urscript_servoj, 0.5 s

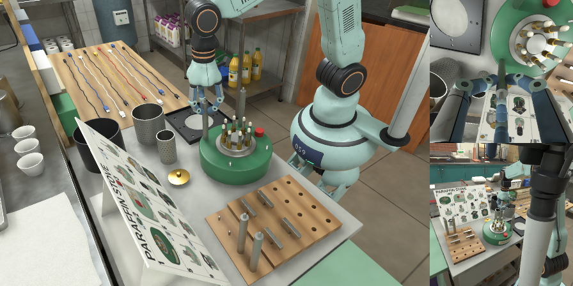R joints 14 8 97 3 65 -87, 433 -105 188, 0 0 -100, 31 95 0, 12, tips 0 -14 146, 13 8 145, -11 7 146. Torso joints 216. Base. Camera 789 478 627, -43 -64 -64, -83 56 0
servoj([0.2443, 0.1439, 1.6977, 0.0492, 1.1267, -1.5163])
rq_move(234)
set_thumb([0.000, -0.014, 0.146])
set_index([0.013, 0.008, 0.145])
set_middle([-0.011, 0.007, 0.146])
set_torso([0.216])
set_base([0.000, 0.000, 0.0000])

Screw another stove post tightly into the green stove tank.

servoj([0.2457, 0.1475, 1.7007, 0.0531, 1.1249, -0.3201])
rq_move(255)
set_thumb([0.001, -0.001, 0.140])
set_index([-0.005, -0.003, 0.135])
set_middle([0.006, -0.002, 0.135])
set_base([0.000, 0.000, -0.0002])
